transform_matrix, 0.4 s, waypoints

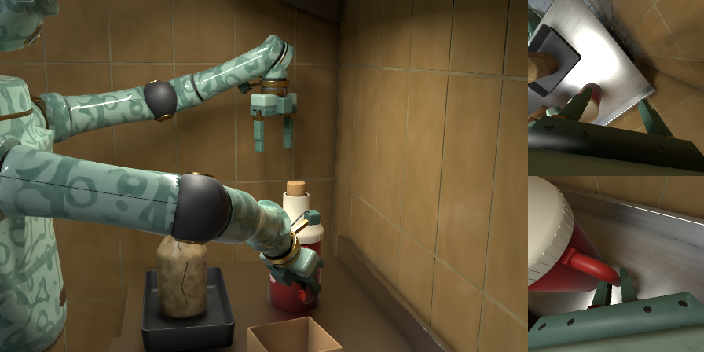R 617 35 76, 53 39 -75, 59 -81 0, 15. L 602 318 318, 0 0 -100, 84 54 0, 83. Base. Camera 304 -997 534, 20 96 -21, 98 -20 1
right matrix: 0.609 0.587 0.534 0.617 0.440 -0.810 0.388 0.035 0.660 -0.001 -0.751 0.076; gripper: 0.015
left matrix: -0.536 0.844 0.001 0.602 0.844 0.536 -0.004 0.318 -0.004 -0.001 -1.000 0.318; gripper: 0.083
base: 0.000 0.000 0.000

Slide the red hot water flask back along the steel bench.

right matrix: 0.596 0.590 0.544 0.672 0.434 -0.807 0.400 0.030 0.675 -0.002 -0.738 0.077; gripper: 0.000
left matrix: -0.536 0.844 0.001 0.602 0.844 0.536 -0.005 0.318 -0.004 -0.002 -1.000 0.318
